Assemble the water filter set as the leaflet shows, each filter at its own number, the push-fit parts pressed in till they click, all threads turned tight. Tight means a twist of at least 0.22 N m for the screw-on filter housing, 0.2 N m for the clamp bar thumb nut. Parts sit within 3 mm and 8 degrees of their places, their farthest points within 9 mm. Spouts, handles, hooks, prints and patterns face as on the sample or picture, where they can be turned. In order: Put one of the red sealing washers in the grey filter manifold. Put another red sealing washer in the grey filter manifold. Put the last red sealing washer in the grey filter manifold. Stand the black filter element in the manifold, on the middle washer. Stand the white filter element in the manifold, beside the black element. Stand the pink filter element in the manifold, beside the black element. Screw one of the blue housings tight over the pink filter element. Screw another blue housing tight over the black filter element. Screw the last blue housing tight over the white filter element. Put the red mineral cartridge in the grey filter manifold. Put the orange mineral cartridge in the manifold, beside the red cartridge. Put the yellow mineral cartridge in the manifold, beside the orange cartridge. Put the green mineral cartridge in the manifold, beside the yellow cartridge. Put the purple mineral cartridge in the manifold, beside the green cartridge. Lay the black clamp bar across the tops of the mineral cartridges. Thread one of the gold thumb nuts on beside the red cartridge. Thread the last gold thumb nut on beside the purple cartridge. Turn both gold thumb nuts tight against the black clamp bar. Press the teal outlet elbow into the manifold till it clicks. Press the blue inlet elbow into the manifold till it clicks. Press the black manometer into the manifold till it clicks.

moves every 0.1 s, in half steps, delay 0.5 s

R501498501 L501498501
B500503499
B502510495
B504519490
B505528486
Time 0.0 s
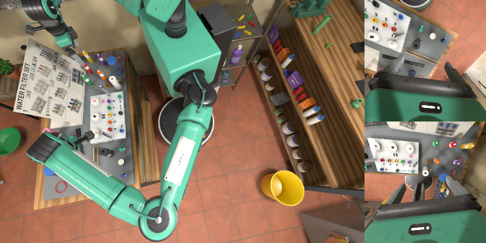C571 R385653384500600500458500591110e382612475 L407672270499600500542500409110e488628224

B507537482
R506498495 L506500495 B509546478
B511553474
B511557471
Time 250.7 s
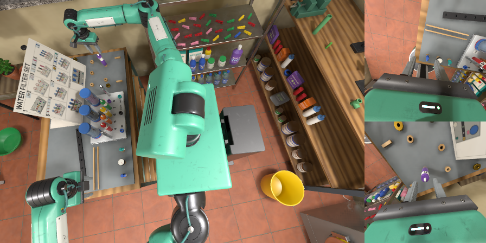C571 R372704428500600500400500508042e464647436 L408680240500600500479500598050e434636151

hold
hold
R501496499500500500470
hold
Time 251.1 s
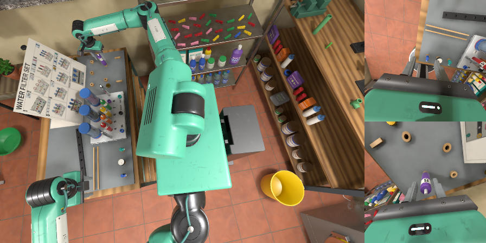C571 R372717428500600500400500508042e464649435 L408680240500600500479500598050e434636151

hold
hold
R503494497
R504480496
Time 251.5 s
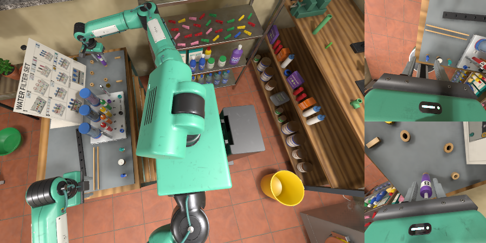C571 R372718428500600500400500508042e464650435 L408680240500600500479500598050e434636151

R505462493
R507440481
R511424464
R516420446
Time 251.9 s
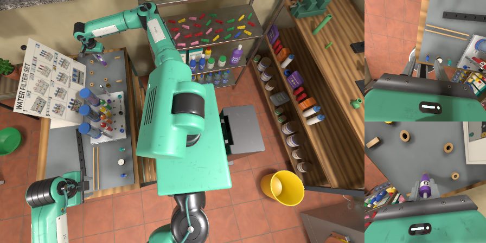C571 R372718428500600500400500508025e464650435 L408680240500600500479500598050e434636151

R520422432
R523426421
R526432415
R527438410
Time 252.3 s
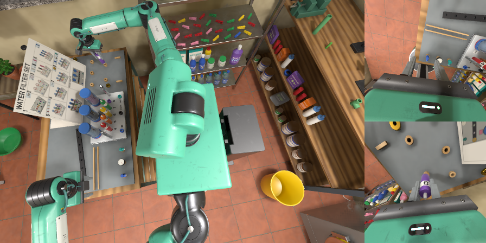C571 R373709426500600500400500508025e465648436 L408680240500600500479500598050e434636151

R527442407
R527446404e471492491
R529452400e464492486
R530460398e460494485
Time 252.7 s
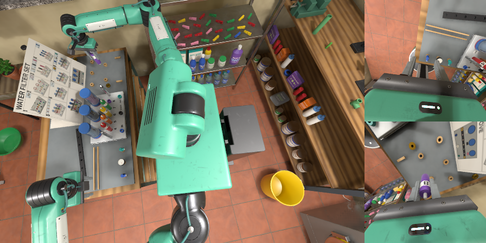C571 R378691408500600501400500508025e465645436 L408680240500600500479500598050e434636151

R530468396e453498480
R530482396
R529502403
R525530419
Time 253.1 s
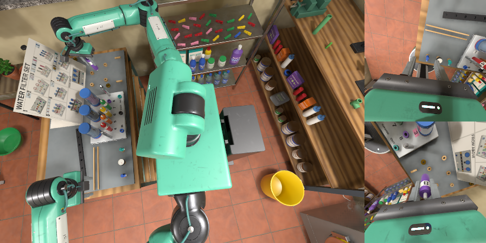C571 R383681391500600501400500508025e462644435 L408681240500600500479500598050e434637151

R519556440
R514578464
R508592482
R505590493
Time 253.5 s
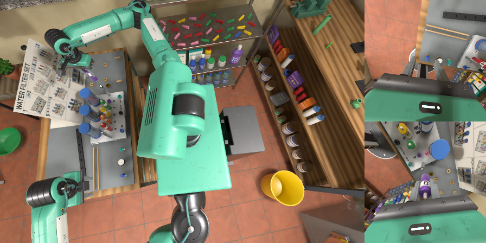C571 R389677366501600502400500508025e451644430 L408680240500600500479500598050e434637151

R503576497
R503552500
R503530500
R501510499
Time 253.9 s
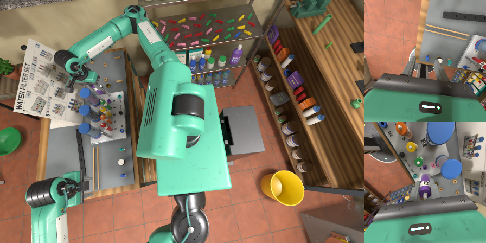C571 R392690358501600501400501508025e448648429 L408680240500600500479500598050e434637151

hold
hold
hold
hold
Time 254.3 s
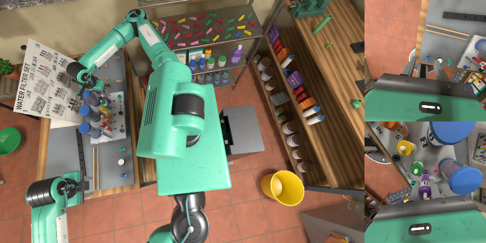C571 R392706358501600501400501508025e450653429 L408680240500600500479500598050e434637151

hold
hold
R503498500
hold
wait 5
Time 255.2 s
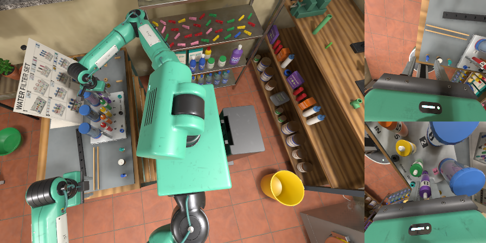C571 R392706358501600501400501508025e450653429 L408681240500600500479500598050e434637151

R502502496
R502508493
R502510496
R501510499
R503512500
R503512497
R503510497
hold
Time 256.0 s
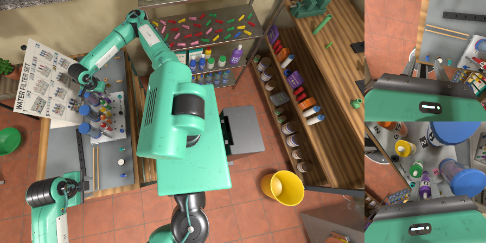C571 R392707357501600501400501508025e449653429 L408680240500600500479500598050e434637151

hold
R501514499
R501522499
R501526499
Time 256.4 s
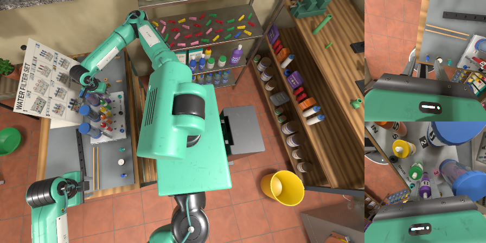C571 R392710357501600502400501508025e449654428 L408680240500600500479500598050e434637151

R501532499
hold
R501526499
hold
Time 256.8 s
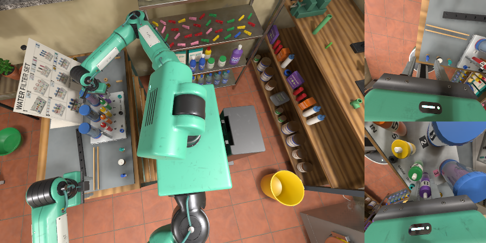C571 R392710357501600502400501508025e449654428 L408680240500600500479500598050e434637151

hold
R503514497e500500500
R503504497e500496500
R503498497e497494500
R503494497
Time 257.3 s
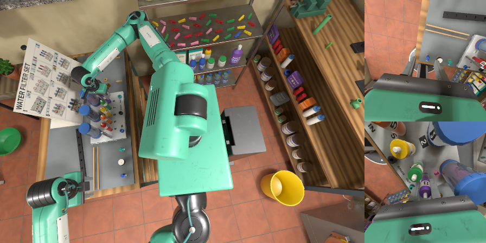C571 R392711357501600502400500508025e449655428 L408680240500600500479500598050e434637151

hold
hold
hold
hold
R503496497
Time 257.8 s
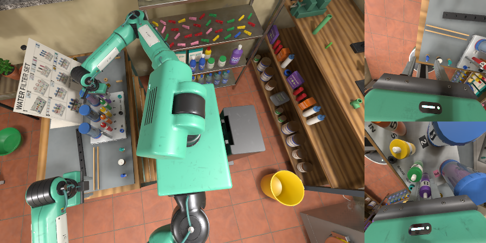C571 R392711357501600501400501508025e449654428 L408681240500600500479500598050e434637151

hold
hold
hold
hold
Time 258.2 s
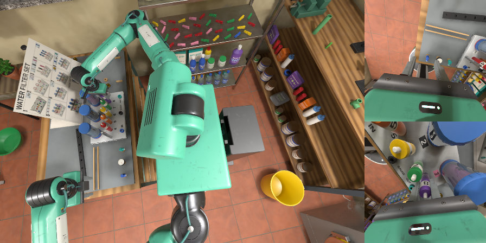C571 R392711357501600501400501508025e449654429 L408680240500600500479500598050e434637151

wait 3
R503498497500500500511
hold
hold
R501484499
R501462499
R501436499
R500420497
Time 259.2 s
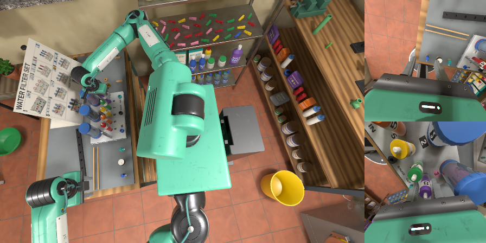C571 R392711357501600501400501508036e449654429 L408680240500600500479500598050e434637151

R495418486
R489426470500496500500
R481440448499492499500
R473452428499490499500
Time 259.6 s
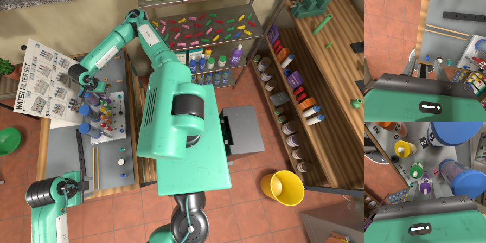C571 R392706357501600501400501508036e449653429 L408681240500600500479500598050e434637151

R466464410500488500500e416492438
R462472400500484503504
R461482398500484500500
R461490396500484500500
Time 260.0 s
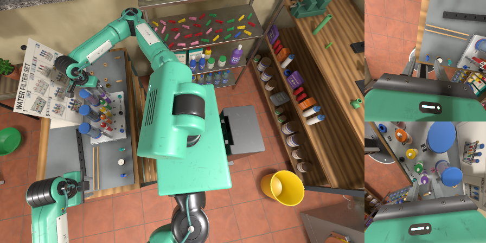C571 R389688351501600501400501505036e442649425 L408680240500600500479500598050e434637151

R461500396499484501500
R460508397499484501500
R460516397499486501500
R461524398499486501500
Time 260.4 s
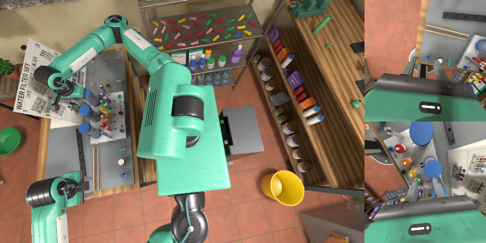C571 R380682331501600501400501494040e423648409 L408680240500600500479500598050e434637151

R463536404499486501500
R466550413499486501500
R471564425499488501500
R476578436500490503500
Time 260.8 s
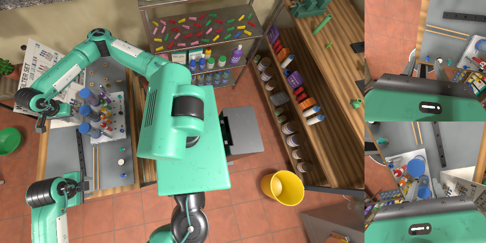C571 R371684309501600501402501482040e409649390 L408680240500600500479500598050e434637151

R483592454500492503500
R489602472
R495600488499498501500
R500586497
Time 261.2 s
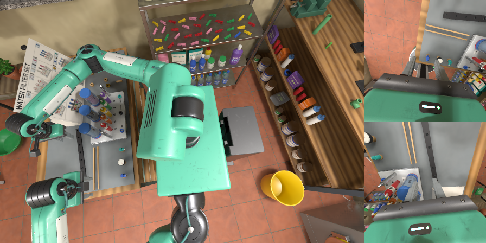C571 R363692291501600500404501473040e403651376 L408681239500600500479500598050e434637151

R503564500
R503540500
R501518501
R501506501
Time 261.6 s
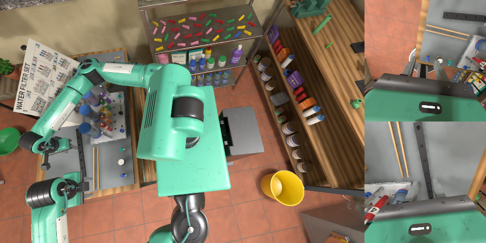C571 R359715282501600500405501469040e401663364 L408681239500600500479500598050e434637151

hold
hold
hold
hold
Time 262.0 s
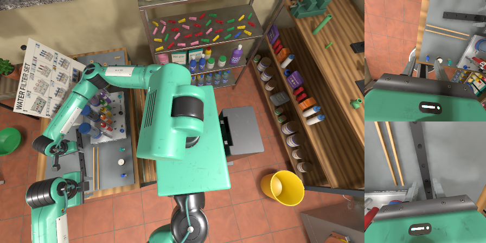C571 R359725282500600500405500469040e402668363 L408681240500600500479500598050e434637151

hold
R503498503
hold
hold
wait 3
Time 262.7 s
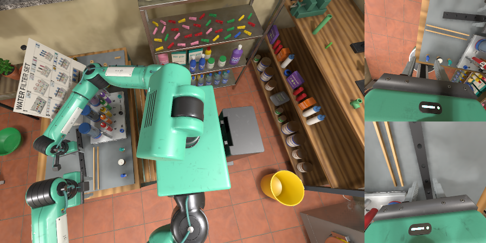C571 R359725282500600500405500469040e402668364 L408681240500600500479500598050e434637151

R501498501
hold
hold
R499512501
R496526504503500500500
R498528504
R500518503
R501508501
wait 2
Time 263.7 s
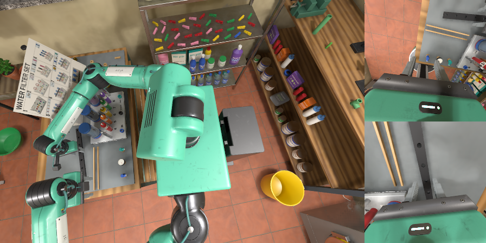C571 R359726282500600500405500469040e402668364 L408680240500600500479500598050e434637151

R501498501499500501470
hold
R501498501500500500500
hold
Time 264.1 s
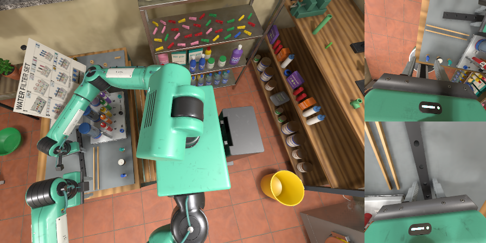C571 R358731282500600501405501469040e403670363 L408681240500600500479500598050e434637151

R503486500
R503468500
R501442501
R503418503
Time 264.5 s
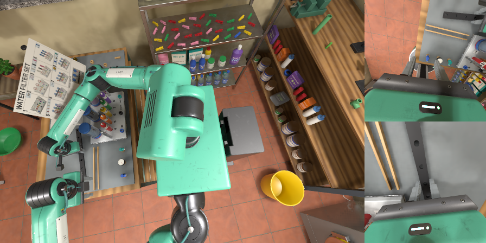C571 R358731283500600501405500469023e403670363 L408681240500600500479500598050e434637151

R505402506500502500500
R511398512
R517400522e499450523
R523408535500502500500e504454534
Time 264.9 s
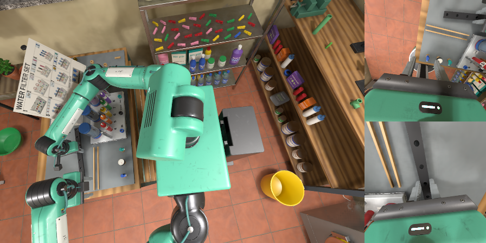C571 R358725282500600501405500469023e402667364 L408681240500600500479500598050e434637151

R532418549500504500500e510462547
R543428561499504499500
R548438567499504499500
R553452576501506499500
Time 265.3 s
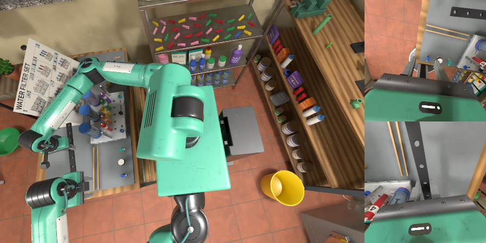C571 R360704285500600501405500469023e401657367 L408680239500600500479500598050e434637151

R556466581501506499500
R559478582499506499500
R561488585499506499500
R561496587500506497500
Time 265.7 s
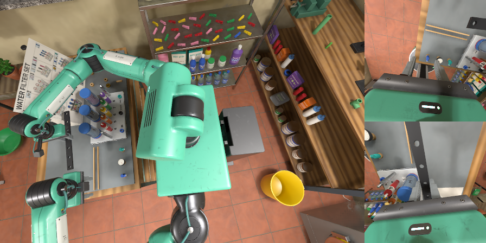C571 R367689295500600500404500472023e403651377 L408681240500600500479500598050e434637151

R559508584501506499500
R556518579500506500500
R550528568
R538534552499504499500
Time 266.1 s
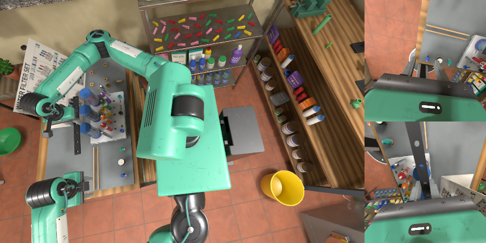C571 R381683314500600500403500477023e414649398 L408681240500600500479500598050e434637151

R526532533
R513524515501502499500
R505514503
R501504499
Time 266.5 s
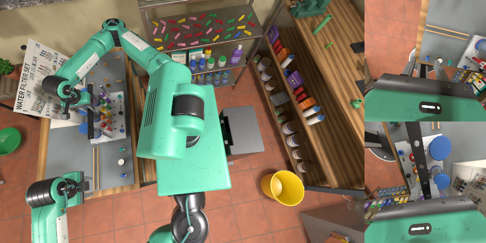C571 R392686331500600500402500480023e429650414 L408680240500600500479500598050e434637151

hold
hold
hold
hold
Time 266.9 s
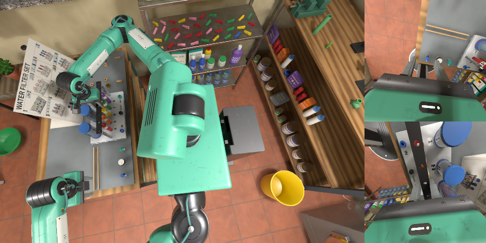C571 R396692336501600500402501482023e434652419 L408680240500600500479500598050e434637151

R503498497
hold
hold
hold
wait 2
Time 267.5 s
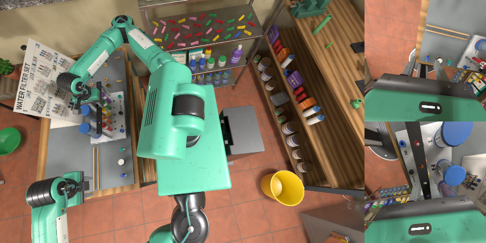C571 R396692336501600500402501482023e434652419 L408681240500600500479500598050e434637151

hold
R503502500501500501500
R503508500
R503512500503498500500
R503512500
R501514499
R503516500
R503518500
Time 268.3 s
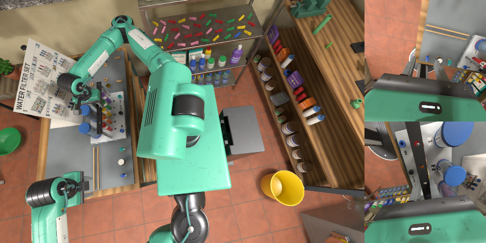C571 R396694336500600501402500482023e434652419 L408680240500600500479500598050e434637151

R503520500
R501512499
hold
hold
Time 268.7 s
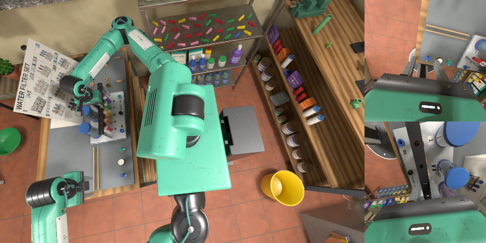C571 R396697336500600502402501481023e434654418 L408681240500600500479500598050e434637151

R501500499500500500511
hold
hold
R504498499
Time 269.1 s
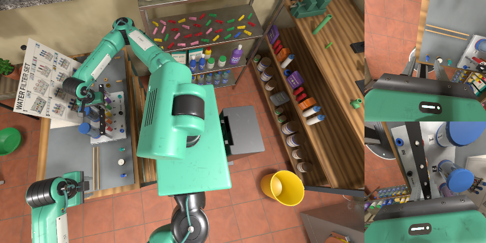C571 R396700336500600501402501481023e434655419 L408680240500600500479500598050e434637151

R504494499
R503478500
R501460499e494478500
R501446499e492474497
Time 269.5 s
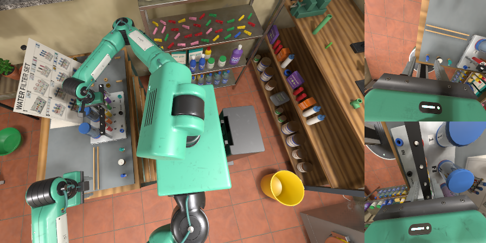C571 R396700336501600501402501481034e434655419 L408681240500600500479500598050e434637151

R501440499
R501454499
R501474499
R503488500
